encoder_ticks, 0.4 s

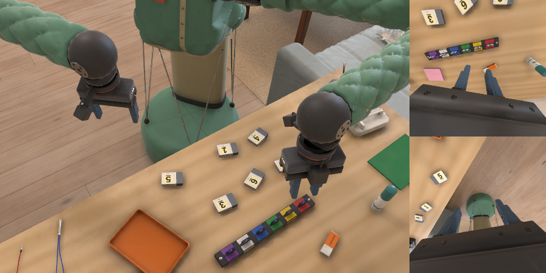R joints 107 20 -93 100 -67 94 -112, 674 86 980, -14 -5 -99, 21 -98 2, 78. L joints 129 72 -121 107 94 -90 59, 709 541 953, 11 10 -99, -47 88 3, 34. Torso joints 479. Camera 1123 455 1620, -57 -19 -80, -33 94 1
3269,2276,989,3188,1290,3114,771,78,3516,2871,666,3263,3118,1025,2721,34,479

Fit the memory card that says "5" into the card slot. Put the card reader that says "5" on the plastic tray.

3211,2152,972,3062,1279,3117,685,78,3467,2806,662,3263,3065,1081,2966,34,479
